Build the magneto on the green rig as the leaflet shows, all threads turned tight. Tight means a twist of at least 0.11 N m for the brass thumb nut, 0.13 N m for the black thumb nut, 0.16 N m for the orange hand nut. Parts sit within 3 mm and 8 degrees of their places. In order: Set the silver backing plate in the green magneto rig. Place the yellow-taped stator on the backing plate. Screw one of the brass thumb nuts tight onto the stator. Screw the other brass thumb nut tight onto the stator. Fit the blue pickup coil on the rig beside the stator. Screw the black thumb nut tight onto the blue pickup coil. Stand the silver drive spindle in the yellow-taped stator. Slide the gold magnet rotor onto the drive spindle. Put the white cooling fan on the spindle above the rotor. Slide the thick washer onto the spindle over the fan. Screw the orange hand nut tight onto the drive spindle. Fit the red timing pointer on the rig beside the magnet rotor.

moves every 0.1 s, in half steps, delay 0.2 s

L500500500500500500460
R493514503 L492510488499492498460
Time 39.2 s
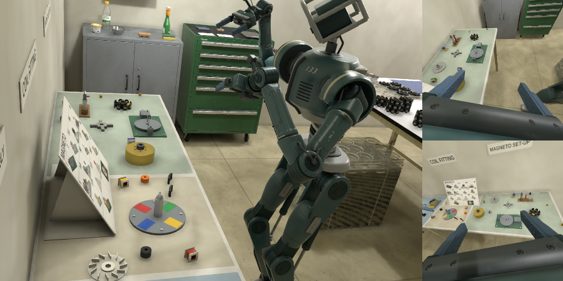C525 R527586715423545454448499586110e590629767 L535623613462557573592529525110e590643529

R482538509 L478526468497480495460
R469568515 L461548443495464489460
R459594520501502497500 L447564423495450485460
R451608523 L440574409496440482465
R448612525502502499500e549564468 L440578403498436481500
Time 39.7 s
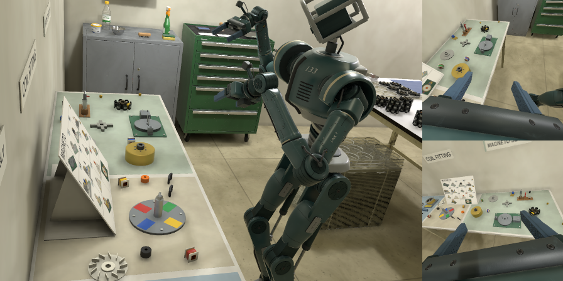C525 R521599718423545455449499586110e595640763 L527633602450562561585523547072e597645526

R447614528502504499500 L440580403500436482500
R447616528501504497500 L439578401502436481500
R443616521502506495500 L441578400502434481500
R440616513503512492500 L441580402505434482500
R435604494507524483500 L446576406507438483500
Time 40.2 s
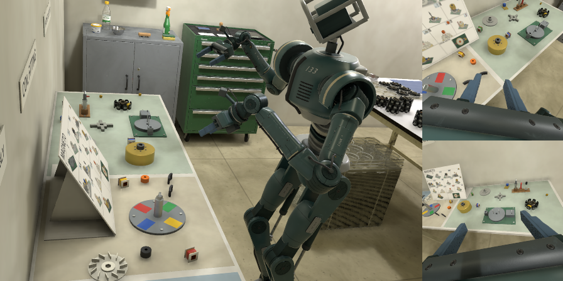C525 R506630725423548458451499587110e605653755 L512654575436573526547510587046e604648525

R429586468510536471500 L450568415508442485500
R436556455511540468500 L462552434506454490500
R455528457508536474500 L476532460504472494500
R471508463505532478500 L486518476503482496500
R475504466503530479500e408448502 L490514483504486498500
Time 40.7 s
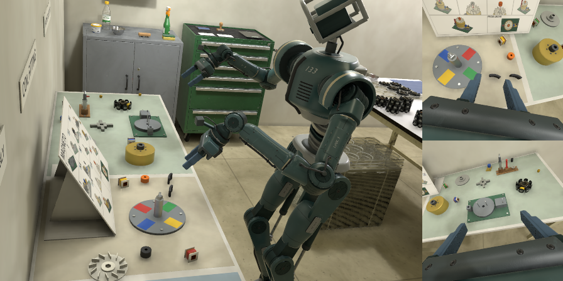C525 R490651717428567483477500597110e590644760 L501670555439579502505501600046e601652529

R474506468503528479500 L492510488502492499500
R476508469502524481500 L497504495
R488504479501516488500
R496500491
hold
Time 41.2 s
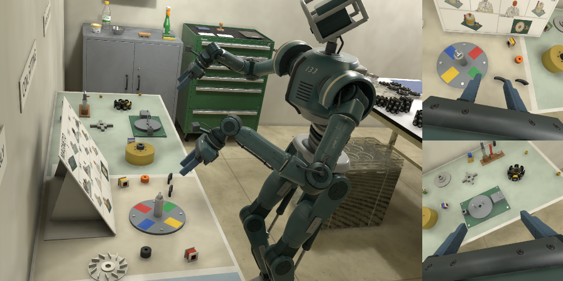C525 R485652709438579500500500600110e570639755 L500672553440580499498500600046e600653530

hold
hold
B505498496
B514493489
B526488480
B536482472
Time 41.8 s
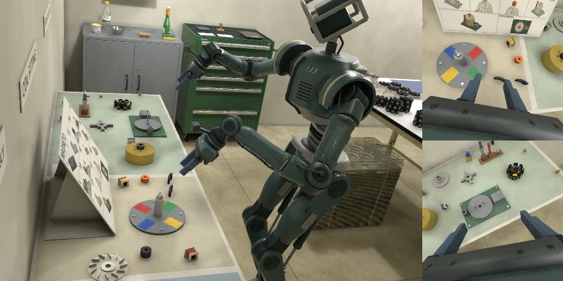C525 R484652710438578501501500600110e568639756 L498672554440580499499500600046e596653531

R497504499 B545478465
B551474460
R498502501 B555472457
B557470455
B558470454
